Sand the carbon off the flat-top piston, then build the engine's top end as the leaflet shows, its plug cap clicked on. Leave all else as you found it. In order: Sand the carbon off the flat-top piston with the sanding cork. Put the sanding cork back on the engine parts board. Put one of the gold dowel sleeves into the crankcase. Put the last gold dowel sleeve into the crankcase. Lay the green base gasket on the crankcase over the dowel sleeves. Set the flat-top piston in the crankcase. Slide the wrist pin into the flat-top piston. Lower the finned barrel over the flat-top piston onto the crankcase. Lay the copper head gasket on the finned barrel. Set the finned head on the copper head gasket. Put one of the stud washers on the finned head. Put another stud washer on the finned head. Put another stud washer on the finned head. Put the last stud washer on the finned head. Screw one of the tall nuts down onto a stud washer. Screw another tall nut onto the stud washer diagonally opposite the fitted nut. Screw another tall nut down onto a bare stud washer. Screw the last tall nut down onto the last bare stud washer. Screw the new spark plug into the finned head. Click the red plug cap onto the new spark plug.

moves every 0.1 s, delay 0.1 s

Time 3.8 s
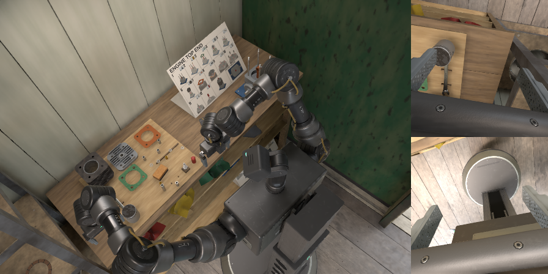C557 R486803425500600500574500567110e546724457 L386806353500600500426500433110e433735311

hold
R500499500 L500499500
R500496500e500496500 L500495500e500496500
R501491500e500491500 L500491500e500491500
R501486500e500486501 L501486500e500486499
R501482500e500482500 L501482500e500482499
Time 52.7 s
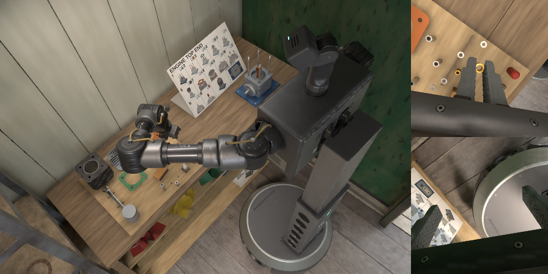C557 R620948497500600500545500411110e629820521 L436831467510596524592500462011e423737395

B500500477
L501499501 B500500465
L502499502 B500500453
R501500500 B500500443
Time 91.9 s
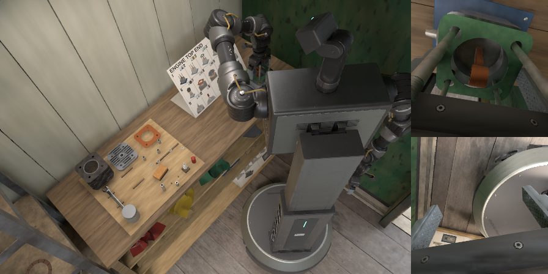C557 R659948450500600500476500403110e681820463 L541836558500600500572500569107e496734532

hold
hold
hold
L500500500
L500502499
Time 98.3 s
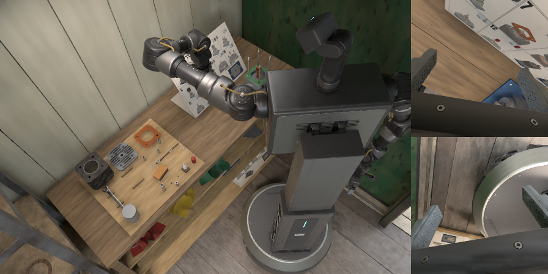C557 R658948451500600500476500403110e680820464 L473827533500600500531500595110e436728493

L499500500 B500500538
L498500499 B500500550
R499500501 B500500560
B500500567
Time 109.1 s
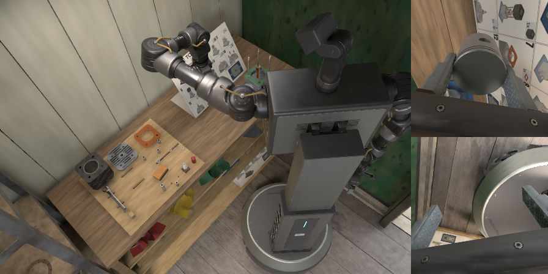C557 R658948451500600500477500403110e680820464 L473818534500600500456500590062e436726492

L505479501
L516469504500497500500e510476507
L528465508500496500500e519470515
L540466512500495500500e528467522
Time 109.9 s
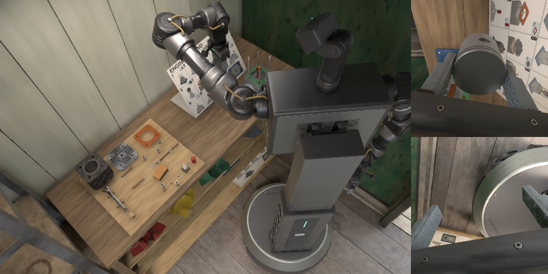C557 R658948451500600500477500403110e680820464 L498797543499600500445499584062e454707507

L554478516500493499500e547477522
L554479516500493500500e550477520
L554479516500494500500e550482518
L554482517500494500500e548489516
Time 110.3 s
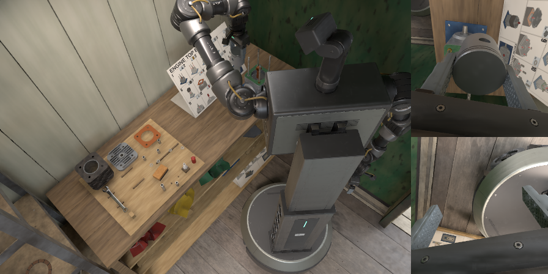C557 R658948451500600500477500403110e680820464 L520788550499600500437500578062e473699516

L552487516500494500500e548494515
L545498514500495500500e542501514
L534509510501496499500e532508512
L520516506
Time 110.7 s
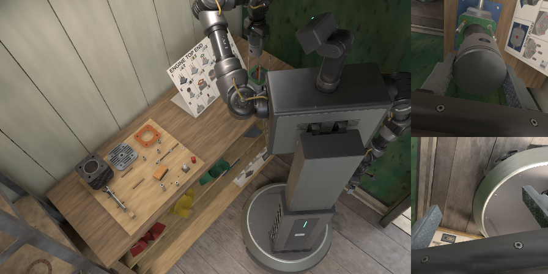C557 R658948451500600500477500403110e680820464 L539787557500600500432500573062e491699522

L507516503500499500500
L500509501500499500500
L499503499
hold
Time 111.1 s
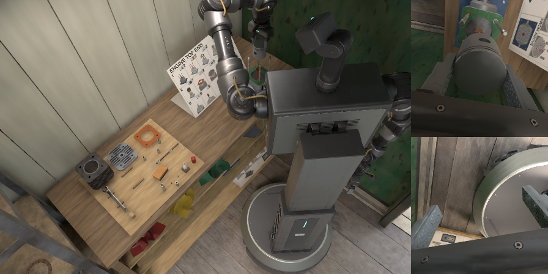C557 R658948451500600500477500403110e680820464 L540792558500600500431500572062e493702524

hold
hold
L500508500
L500519500500501500500
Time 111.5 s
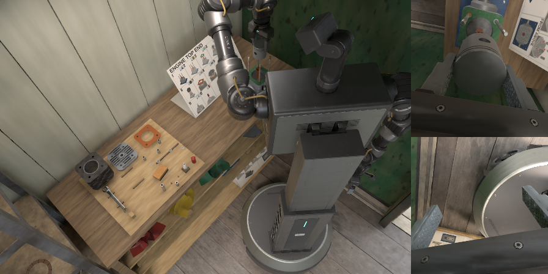C557 R658948451500600500477500403110e680820464 L541793558500600500431500572062e493703524

L499532500
L500538500
L500540500
L500537500e503522506
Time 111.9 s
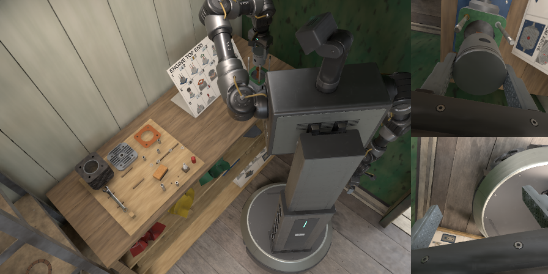C557 R658948451500600500477500403110e680820464 L541808558500600500431500573062e493713528

L500531499
L500524499
L500520499
L500519500
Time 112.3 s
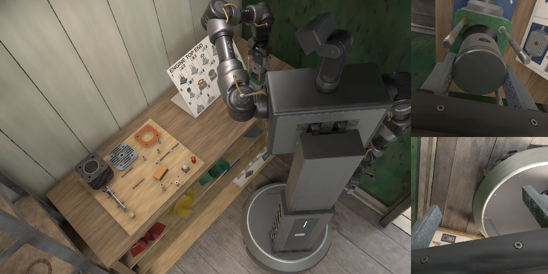C557 R658948451500600500477500403110e680820464 L541819558500600500431500573062e494720530

L500515500
L500510500
L500504499
hold
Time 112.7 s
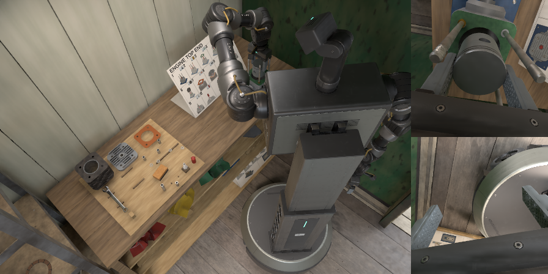C557 R658948451500600500477500403110e680820464 L541824558500600500431500573062e495724530

hold
L500499500
hold
L500500500500500500514
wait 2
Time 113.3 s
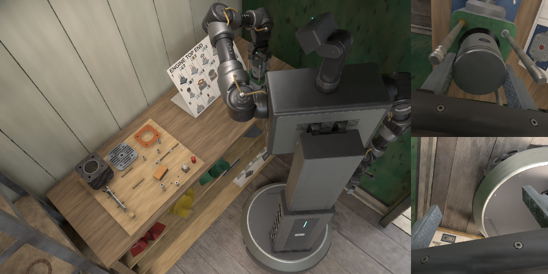C557 R658948451500600500477500403110e680820464 L541824558500600500431500573062e495724530

hold
hold
hold
L500494500
L500484499
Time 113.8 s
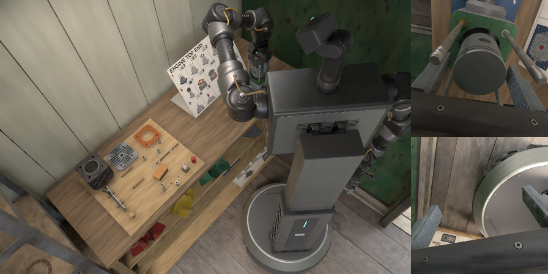C557 R658948451500600500477500403110e680820464 L541824558500600500431500573076e495724530

L499470500499500500500
L498455501498499501500e500468494
L487452504496498503500e499465492
L473459508495498504500e494472492
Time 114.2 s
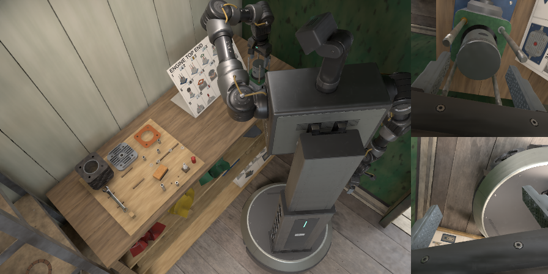C557 R658948451500600500477500403110e680820464 L540810558499600499431500572076e494713528

L457479506493497504500e485485493
L447502498493497505500
L443519486492497506500
L446525476493497506500
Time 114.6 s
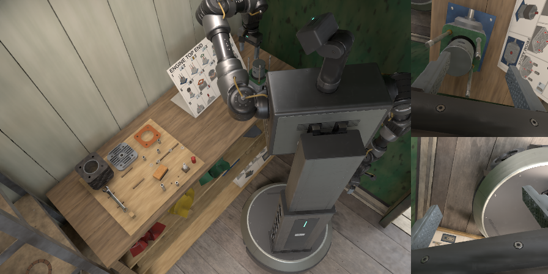C557 R658948451500600500477500403110e680820464 L522804558493599489428503569076e486711525

L451525467493497506500
L455524461493497506500e471512493
L459524457492497506500e472512492
L462524456493497505500e472514491
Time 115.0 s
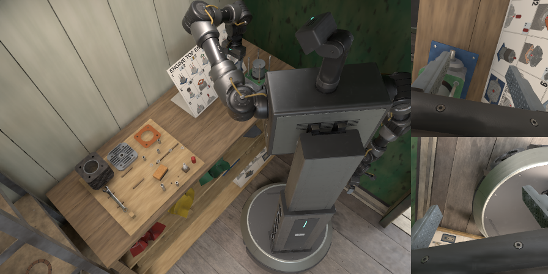C557 R658948451500600500477500403110e680820464 L502815543486597478425504566076e473716522

L467526458494497505500e476515492
L473527463495498504500
L483525473496499503500
L491521485497499502500
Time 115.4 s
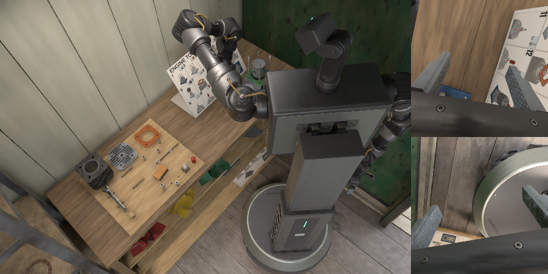C557 R658948451500600500477500403110e680820464 L490826527482593470422505563076e465723519

L497515494
L500507499499500501500
L500502500
hold
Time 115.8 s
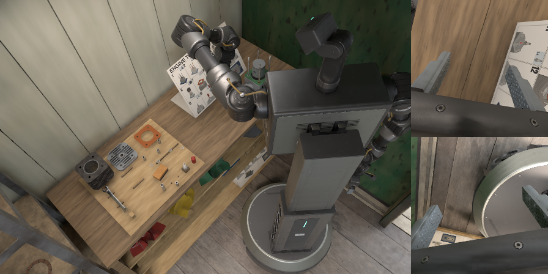C557 R658948451500600500477500403110e680820464 L489831524480592467422505562076e466726520

hold
B500500501
B500500508
B500500521
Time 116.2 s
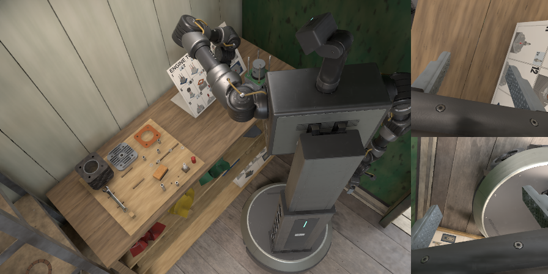C557 R658948451500600500477500403110e680820465 L489831524480592467422505562076e465726519

L499500499 B500500537
B500500550
R499499501 B500500561
L498500499 B500500568
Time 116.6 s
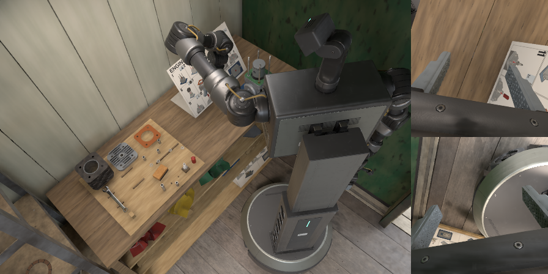C557 R654948460500600500488500401110e673820478 L478831513484592465415505552076e453726503

B500500573
B500500575
B500500573
B500500567
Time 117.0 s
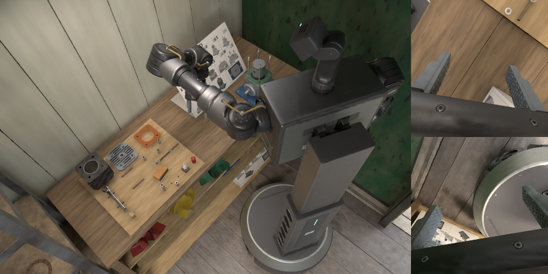C557 R646948474500600500507500400110e663820493 L462831492491592463407505536076e441726481

B500500557
B500500547
B500500534
L501499501 B500500518
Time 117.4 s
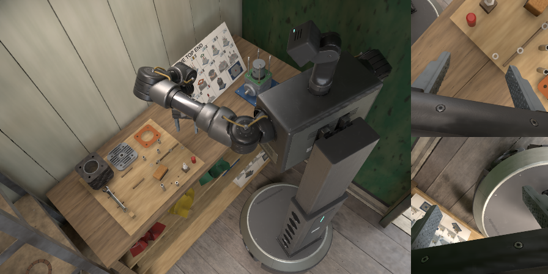C557 R635948486500600500526500403110e647820508 L451831469498592462402505518076e432726453

hold
R501501499 L502499502
hold
hold
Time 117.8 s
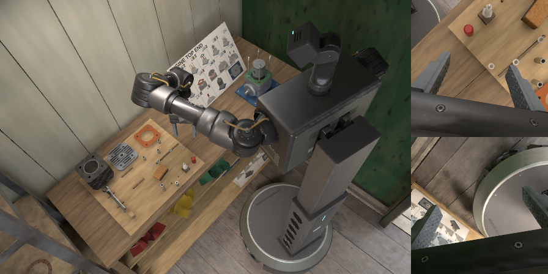C557 R634948486500600500528500404110e647820509 L451830467499592462401505516076e432726452

hold
hold
L498491497499500500460
L495483491497499501460
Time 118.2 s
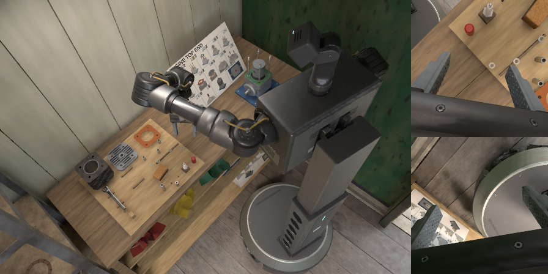C557 R634948486500600500528500404110e647820509 L451830467499592462401505516076e432726452

L486486476495498501460
L477496459492498502468
L470507449490497502500
L468513446489497503500e488510480
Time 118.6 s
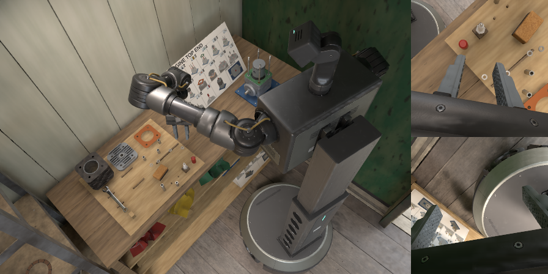C557 R634949486500600500527500404110e647820509 L444826455498589454401504513028e428725444

L467516445489497503500e489514480
L468515446489497503500e490514481
L469514446489497503500e492515483
L470514448489498504500e492517484
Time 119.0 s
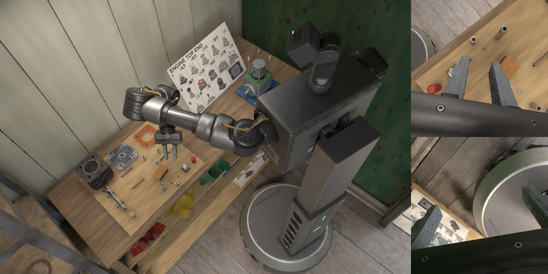C557 R634948486500600500528500404110e647820509 L432832432498580441400503507028e424730436

L474519455491498503500
L479523465492498503500
L487523480495499502500
L495519492497500501500
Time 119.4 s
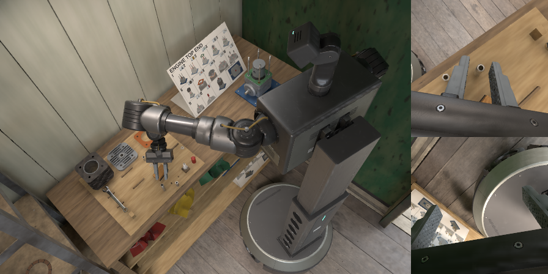C557 R634948486500600500528500404110e647820509 L423839416498573432400501504028e423737432

L500511499
hold
L500500500
hold
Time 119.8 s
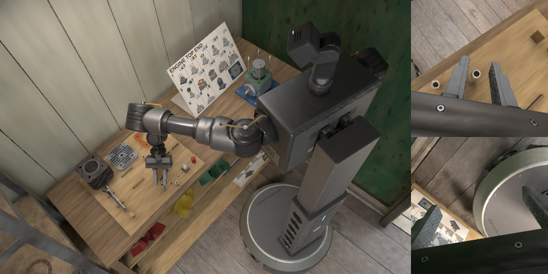C557 R634948487500600500528500404110e647820509 L422845414497571430400500504028e424743434

hold
L500509502
L500517503
L500520502
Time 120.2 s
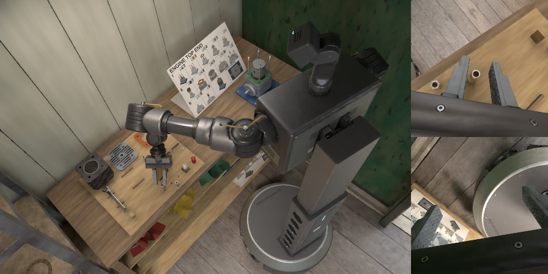C557 R634948486500600500528500404110e647820509 L422847414497571430400500504028e424745435

L500516501500500501500
L500509500
L500503500
hold
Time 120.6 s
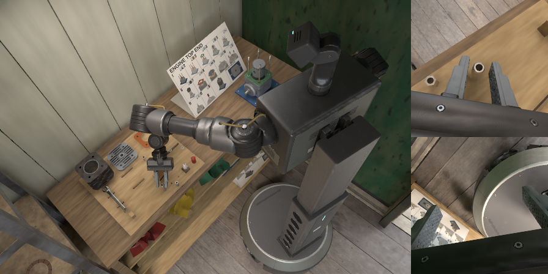C557 R634948486500600500528500404110e647820509 L422852415497571429400499504028e425749437

hold
L500500500500500500472
hold
hold
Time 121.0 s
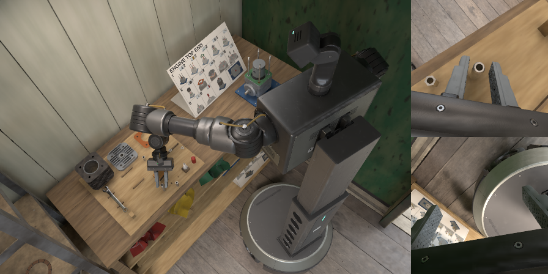C557 R634948486500600500528500404110e647820509 L422852415497571429400499504018e425749437

hold
hold
hold
L501498500
L501490500501500499500
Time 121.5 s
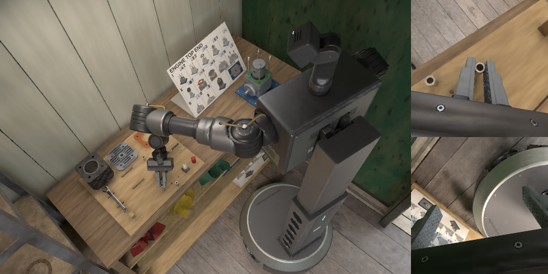C557 R634948486500600500528500404110e647820509 L422852415497571429400499504013e425749437

L502480504502501498500
L510473518505502495500
L520472533508502492500
L529479546511503490500
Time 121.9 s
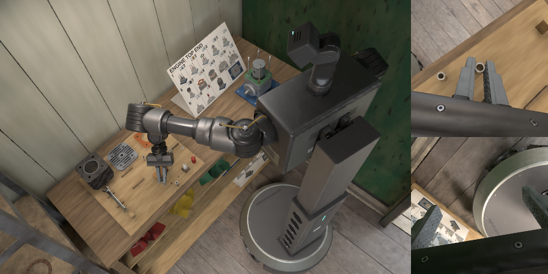C557 R634948486500600500528500404110e647820509 L426843422500576435400505507013e424740434

L534488553513504489500e503482509
L537495557514505488500e505489513
L538499556515505488500e505494511
L540501555516505488500e504498509
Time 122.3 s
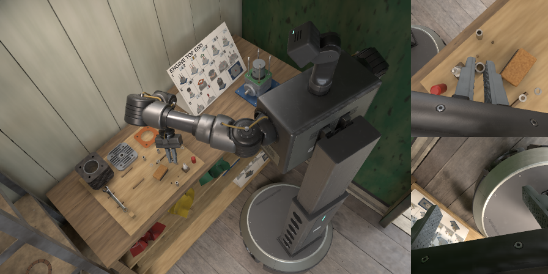C557 R634948486500600500528500404110e647820509 L437839442507585448402517514013e425735437

L541500555518505488500e500505502
L542499555519506488500
L542500554519506488500
L544500553519507488500
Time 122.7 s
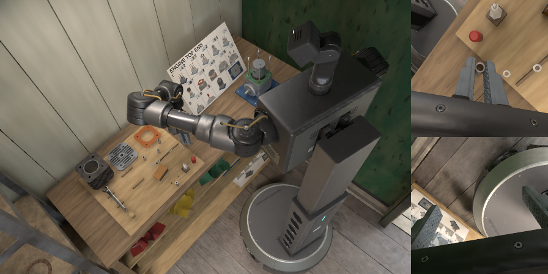C557 R634948486500600500528500404110e646820508 L455840467519594473408527530013e426737440

L544498553520507489500
L545497552520507490500e505506508
L546496552521507490500
L546495550520506491500
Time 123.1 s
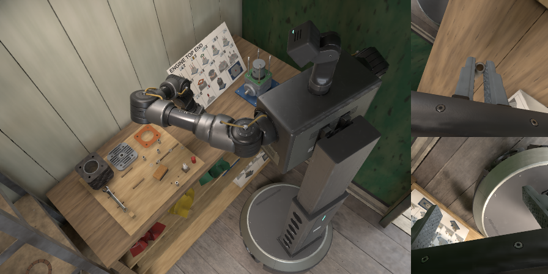C557 R634948487500600500528500404110e646820508 L473838489530595497416528547013e428740444

L546494550521506491500
L547493549521506492500e509514514
L548492548520506493500e511514516
L549490547520505494500e513515518
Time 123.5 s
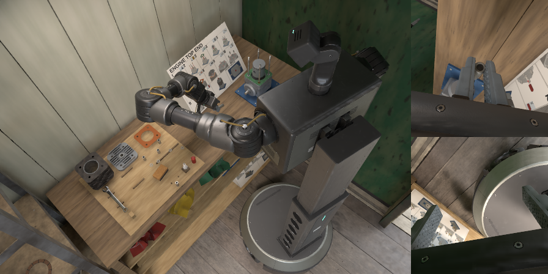C557 R634948486500600500527500404110e646820508 L491835510541589520424521561013e431745450

L550489546520505494500e515517519
L549489545519505495500e518518521
L548489543517504495500e520517522
L544491538515503496500e521515522
